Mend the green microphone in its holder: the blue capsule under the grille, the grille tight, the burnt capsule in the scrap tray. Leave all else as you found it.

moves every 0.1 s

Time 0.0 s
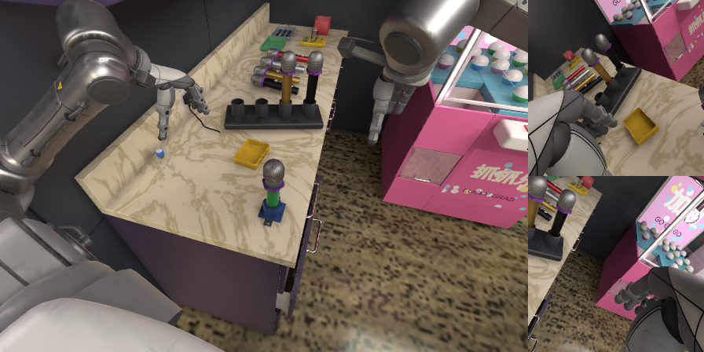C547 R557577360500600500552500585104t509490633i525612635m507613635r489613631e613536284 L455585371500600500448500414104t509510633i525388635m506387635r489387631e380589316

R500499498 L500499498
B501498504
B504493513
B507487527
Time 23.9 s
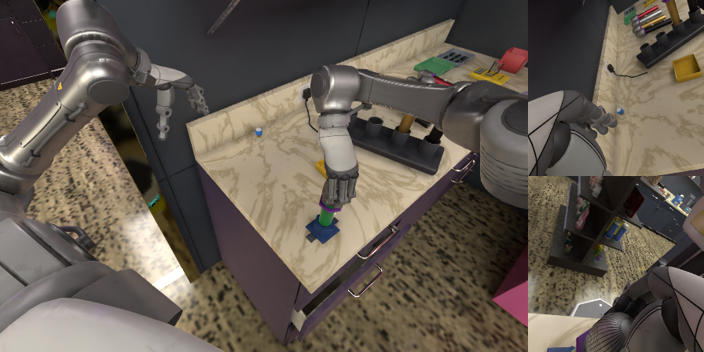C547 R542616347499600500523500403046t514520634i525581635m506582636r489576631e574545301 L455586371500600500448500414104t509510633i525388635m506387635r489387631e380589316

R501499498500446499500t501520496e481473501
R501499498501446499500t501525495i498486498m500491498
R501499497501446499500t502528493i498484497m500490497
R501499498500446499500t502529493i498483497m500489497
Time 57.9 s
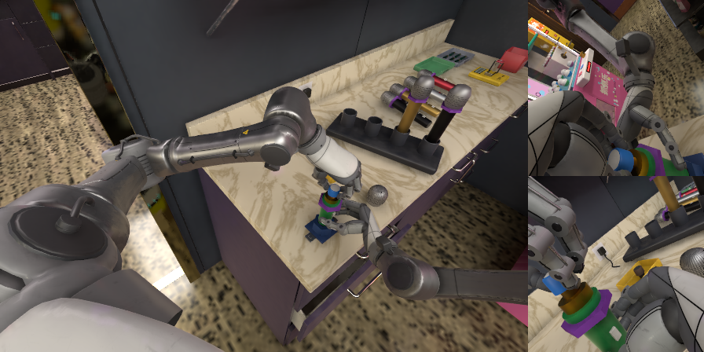C547 R541640348419536546549500587031t515526634i526573635m507573635r489570631e626573267 L540616348516595527412502548019t516467634i526431636m506432635r489437631e430597348

Rt495532489 Lt500484495
Rt495532489 L500501498t501476491i497518493m500507497
Rt495532489i497481494 L500503498t501475491
Rt495532489 L500504499t501473490i497520493m500508497r500501500
Rt495532489 L500505499t501472490m500508497
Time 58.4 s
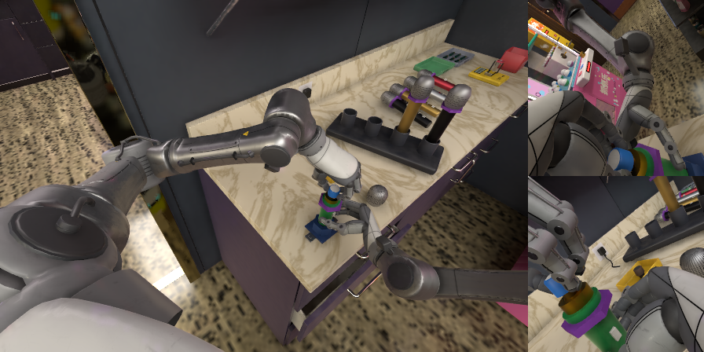C547 R541640348419536546549500587031t515526634i525573635m507573635r489570631e626573267 L540616348517595527412502548018t516466634i526431635m506433635r489437631e430598347

Rt495533489m500490497 L500506499t501472490
Rt495533489 L500506498t501474490
Rt495532489 L500507498t501475491i496518493m500507497
Rt495532489m500491497 L500507499t500477492i496517494m500506498
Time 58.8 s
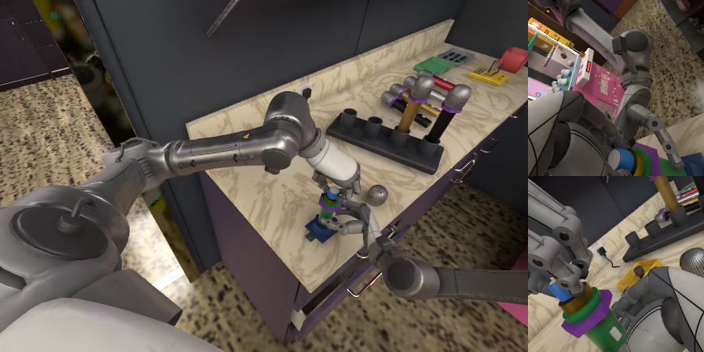C547 R542640348419536546549500587031t515526634i525573635m507573635r489570631e626573267 L541618348517595527412502548018t516467634i526431635m506433635r489437631e430599347

Rt495532489 Lt500477492
Rt495532489 L499507500t500477492
Rt495531490i498481494 Lt500476492
Rt495531490 Lt502475491i499515495
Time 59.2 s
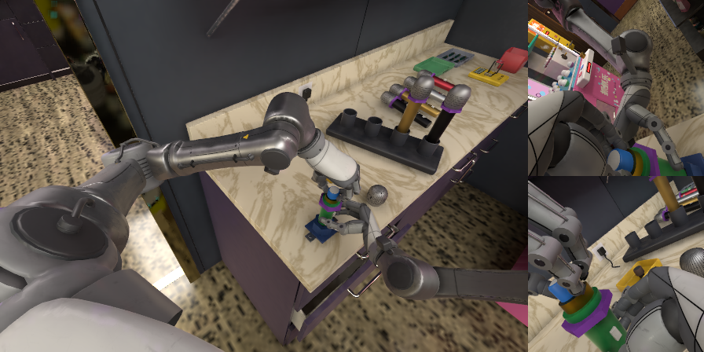C547 R542640348419536546549500587031t515526634i525573635m508573635r489570631e627573268 L541618348517595527412503548019t516467634i524432635m506433635r489437631e429599347

Rt496528491i498483495m499492497 Lt502475491m500506497
Rt497513497i499492498m500496499r500498500 L500504500t502475491
Rt500500499i500501500m501500500r500501500 L500500499t503474491
Rt500499500m500501500 L500499499t503473490i497516495m500507497
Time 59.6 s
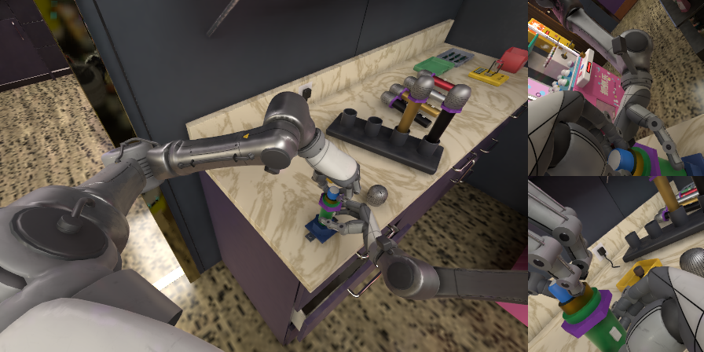C547 R542640348419536546549500587033t514525634i525573636m508574635r489570631e626573267 L541618348517595526412502548018t516467634i526431635m506433635r489437631e429599347

Ri500501500m500501500r500501500 L500499499t503474491i497516495
Ri500501500m500501500r500501500 Lt503474491
Rt500499500i500502500m500502500r500502500 Lt502475491
R507495494t499495500i500505500m500505500r500507500 Lt502477492i498516495m500507498
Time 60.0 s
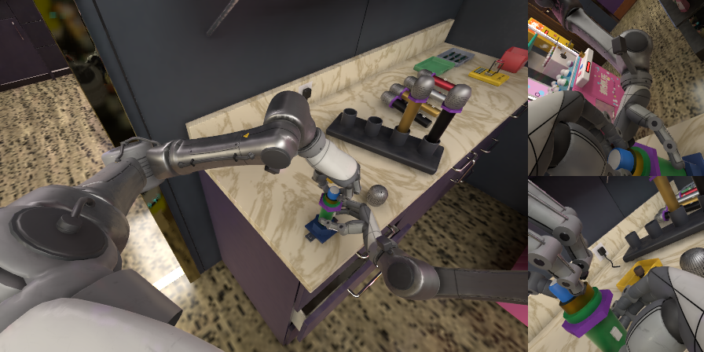C547 R541640348419535546549500587036t514524634i525576636m508576636r489572631e627573267 L540618348517595526412502548018t516466634i525431635m506433635r489437631e429598347

R517491489t499493500i500508500m499508500r500513500 Lt502478492i498515495
R527488489497497495500t499492500i500510500m499510500r500513500 Lt502478493
R534485493493492487500t499492500i500510500m499510500r500511500 Lt502479493m500506497
R532487507491487480500t499491500i500510500m500510500r500510500 Lt502480494i498514496
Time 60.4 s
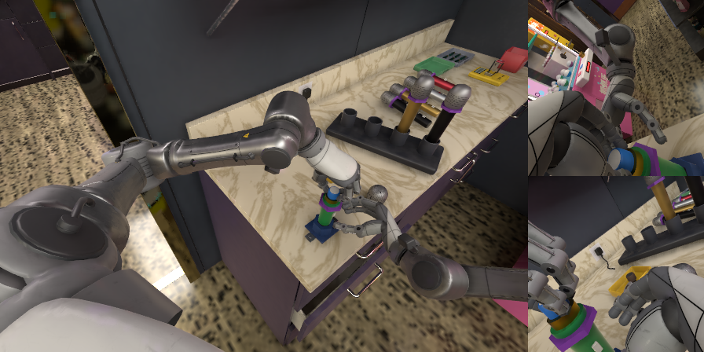C547 R552636344420544540545500589056t513515634i525587636m507587636r489587631e633561262 L540618348516595527412502548019t516467634i525431635m506433635r489437631e429598347

R525492525490485475500t499491500i500509500m500509500r500509500 Lt502481494
R521496535489484472500 Lt502480494
R521496537490484470500 Lt502481494
R525497533493484469500 Lt502481494i498513496m500505498
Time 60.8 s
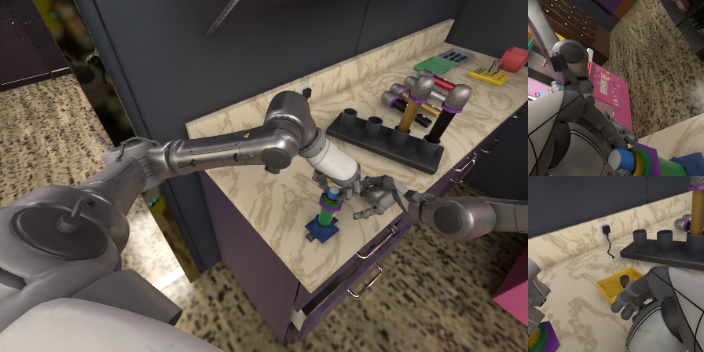C547 R563635356437576515523500597073t511506634i525595636m507596636r489596631e629545269 L541618348516595527412502548019t516467634i525431636m506433635r489437631e430598347

R528497529495484469500 L500499498t502481494
R529499525497484469500 Lt501481494
R529499523499484469500 L500497499t501482494
R526500519500486471500 L499496499t501482494
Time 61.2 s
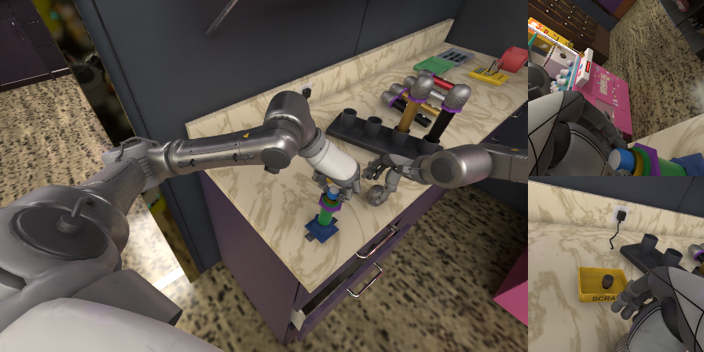C547 R576636368476597500499500600073t511506634i525595636m507596636r489596631e623545275 L540617348516595527412502548019t516467634i525431636m506433635r489437631e429598347

R522500515501488475500 L499494499t501481494
R515499509502492484500 Lt502481494i498514496
R507499502501496493500 Lt502481494
Lt501481494
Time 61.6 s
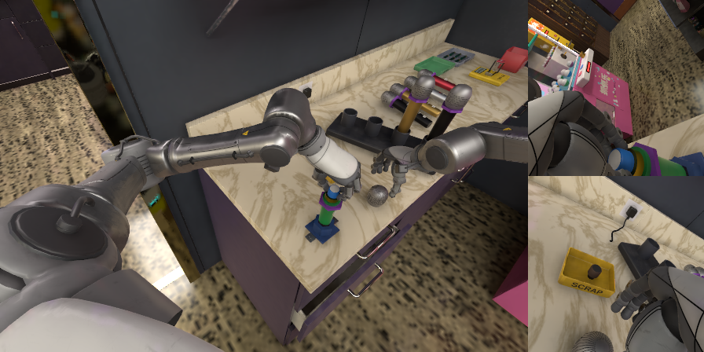C547 R584636372500600500486500599074t511506634i525596636m507596636r489596631e619542279 L540616348516595527412502548019t516467634i525431636m506433635r489437631e430598347

Lt501481494
Lt501482494i498513496
Lt501482494
R498499498 Lt501483495
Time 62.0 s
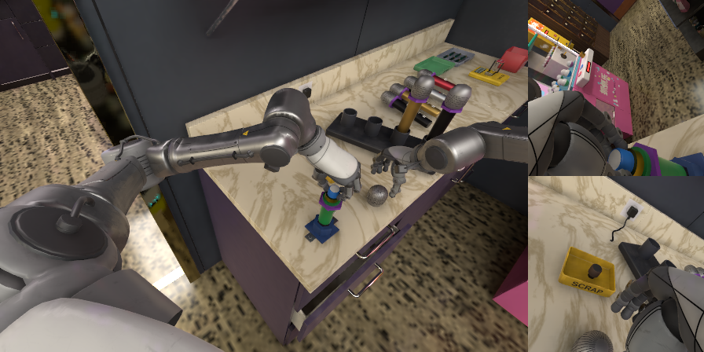C547 R584636372500600500486500599074t511506634i525596636m507596636r489596631e618542279 L540616348516595527412502548019t516467634i526431636m506433635r489437631e429598347

Lt501483495
R499500498 Lt501483495
Lt501483495
Lt501483495
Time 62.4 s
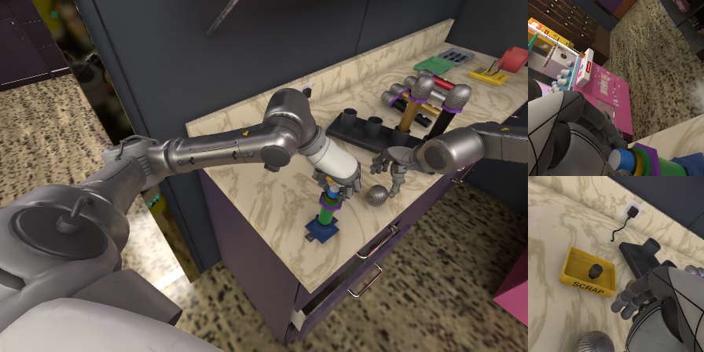C547 R584637372500600500486500599074t511506634i525596636m507596636r489596631e618542279 L540616348516595527412502548019t516467634i526431636m506433635r489437631e429598347

Lt501483495
R500502497t500502500i500499500m500498500r500498500 Lt501483495
R501511497i500500499m500499500r500497500 L500500498t501483495
R502520498t501514499i500493500m500496499e497517503 L500502498t501483495
R502524499t500501500i500499500m500498500e495521505 L500503499t501483495
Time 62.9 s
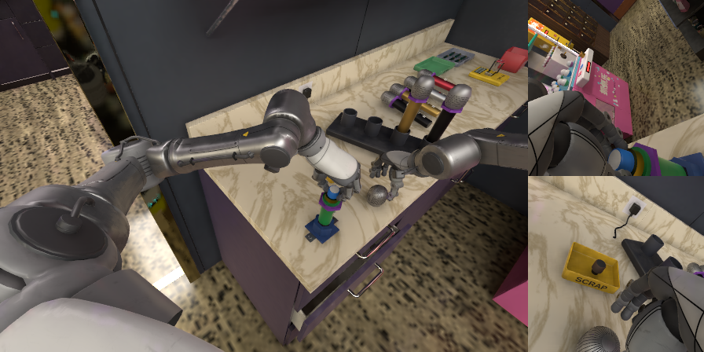C547 R584641372500600500486500599067t512510634i525594635m507594635r489593631e618544280 L540617348516595527412502548019t516467634i526431636m506433635r489437631e429598347

R501522498t500499500i500499500m500499500e496521504 L500501499t501483495
R500518498e498520501 Lt501483495
R500513498 Lt501483495
R499510497 Lt501483495
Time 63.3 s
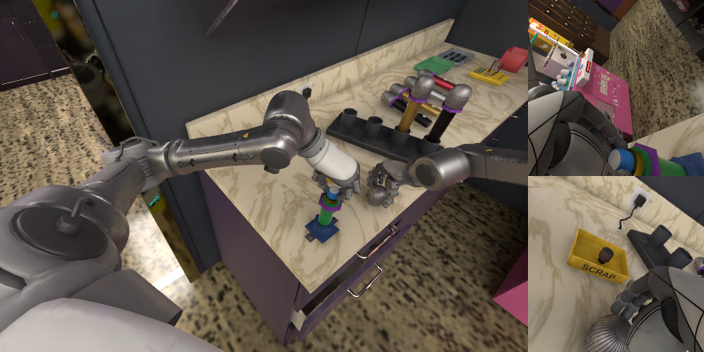C547 R585650372500600499486501599067t512510634i525592635m507593635r489593631e616551281 L540617348517595527412502548019t516467634i525431636m506433635r489437631e429598347

R500504499 Lt501483495
R499502499 Lt501483495
R499500498 Lt501483495m501504499
Lt501483495
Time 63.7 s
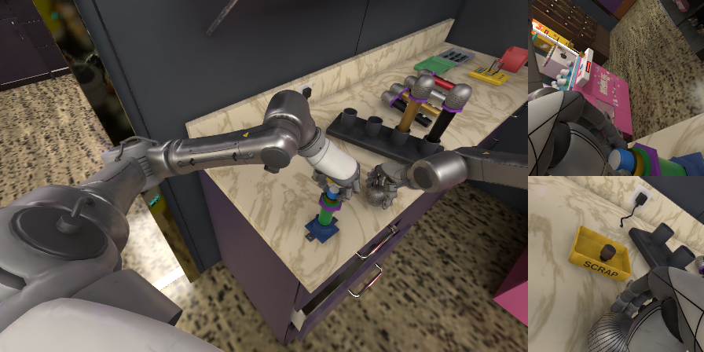C547 R585651372500600500486500599067t512510634i525592635m507593635r489593631e616552281 L540617348516595527412502548019t516467634i526431636m506433635r489437631e429598347

Lt501483495
Lt501484495m500505498
Lt501484495i498512496
R500498498 L500500499t501485495
L500501499t501485495m500504498
Lt502483495i498512496
R500499498 Lt502479493i498513495m500505498
Lt502476492i498515495m500506498
Ri500499500m500499500 Lt502478493i498514495m500505498
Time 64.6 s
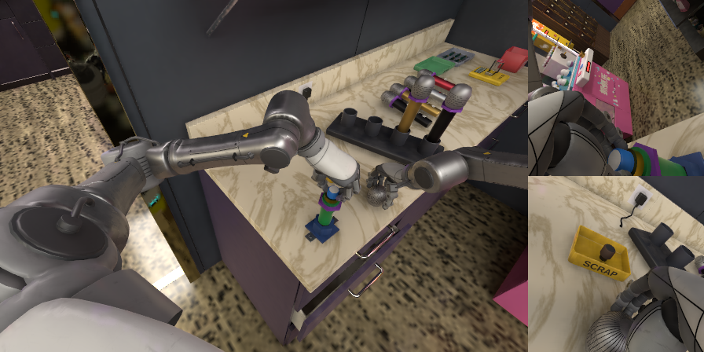C547 R585651372500600500486500599067t512510634i525592635m507593635r489593631e616552281 L540617348517595527412502548019t516467634i526431635m506433635r489437631e429598347

Rt501503500i500495500m500496500r500496500 Lt501490497i499506498m500502499
Rt501507500i500492500m500492500r500493500 Lt500501500i499500500m500499500
Rt502510500i500490500m500490500r500490500 Lr500499500
Rt502511500i500490500m500489500r500489500 Lt500501500i500499500m500499500
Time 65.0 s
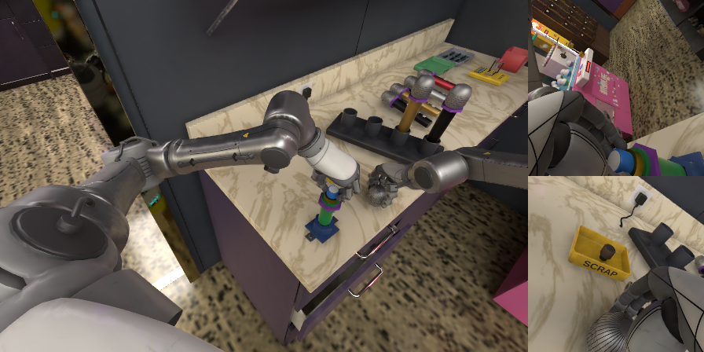C547 R585651372500600500486500599050t513517634i525583635m507584636r489584631e616552281 L540618348516595527412502548023t515470634i525430635m506432635r489437631e429598347

R500499499t501509500i500495500m500495500r500495500 Lm500499500r500498500
Rt500502500i500499500m500500499r500495500 L501499498t500501500i500498500m500498500r500497500
Rt501516497i499493498m500496498 L500490499t499505500i500494500m500494500r500493500
Rt502529493i498484497m500492498 L499477500500499500500t498510500i500490500m500491500r500488500
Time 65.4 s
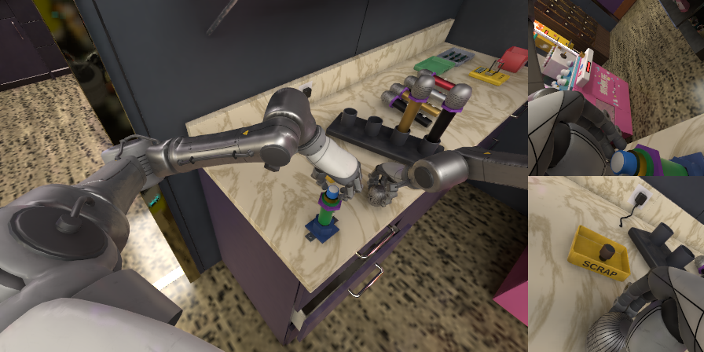C547 R585651372500600500486500599047t513519634i525582635m507583635r489578631e616552281 L540615348516595527412502548030t515473634i525426635m506427635r489431631e429597347

Rt503534490i498480496m500489497 L489472511500497500500t498511500i500489500m500489500r500488500
Rt503533491 L476476525500495500500t498510500i500490500m500489500r500486500
R498492497500501500500t503534490i498477495m499485497r499497500 L467484535500494500500t499509500i499491500m500490500r500486500
R497482497500503500500t503533490 L464491539500493500500m500493500
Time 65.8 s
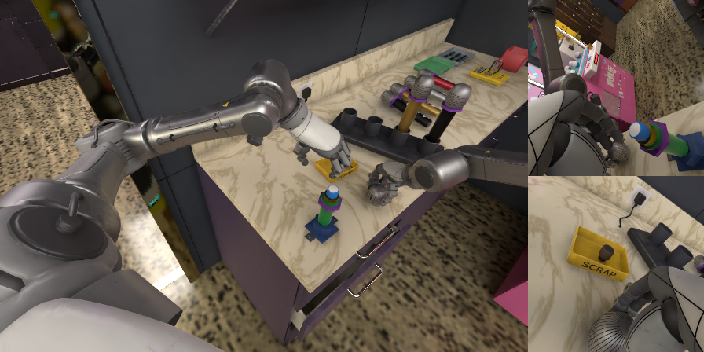C547 R585649372500600500487500599046t514521634i525582635m506583636r489576631e616551281 L530606359515595528409502541056t513485634i525413635m506413635r489413631e421589349

R491468495500509500500t503534490r500498500 L463494540500493500500i500497500e470489491
R484459490500516500500t503534490m500486496 L463495539500493500500t500501500e473489491
R477453486500520499500t503534490e466434514 L463496539501493500500
R475453484499521499500t503535490e474449505 L462496540501493500500
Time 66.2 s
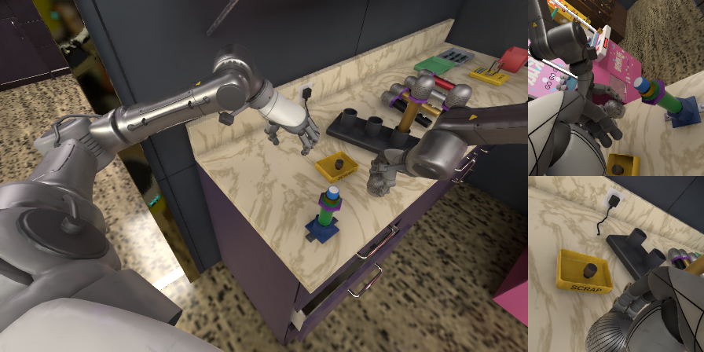C547 R578633368500600500510500599046t514520634i525582635m506582636r489575631e607527286 L514605377512595529405503531060t512487634i525411635m506411635r489411631e408583344

R474454484500521499500t503535489e477458501 L464495539501493501500
R474456483500522499500t503534490e474461501 L466496539500493501500
R473457482499522500500t502534490i498479495m500487496e473464500 L470497534500494501500
R471457482499521500500t502534490 L475496527501495501500
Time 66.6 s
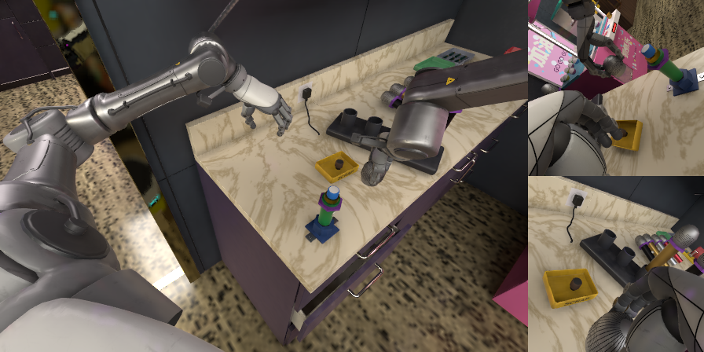C547 R567615362499600501541500591046t514520634i525582635m507582636r489575631e596508285 L499604393509595529403502523060t512487634i525411635m506411635r489411631e400578341

R466461480499521500500t502533490 L484497516
R463465478499521500500t502533490 L494498505
R460476476499521500500t502533490
R457488474499521499500t502534490
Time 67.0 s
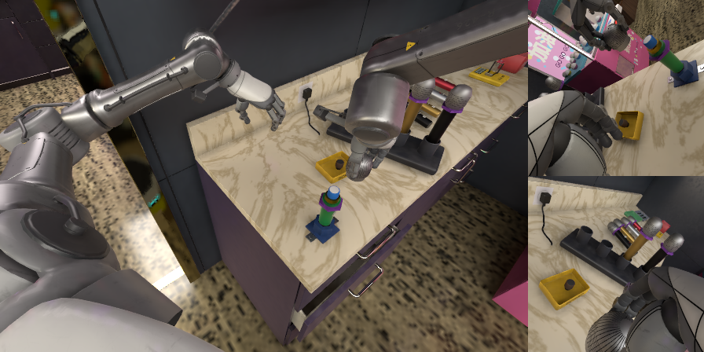C547 R551602353500600501567499574046t514520634i525582635m507582636r489575631e583496285 L497603396508595530402502521060t512487634i525411635m506411635r489411631e399577341

R461505477499519500500t502534490e457502514
R472521483499515500500t502534490
R485525490499509500500t502534490
R495519495499504500500t502534490
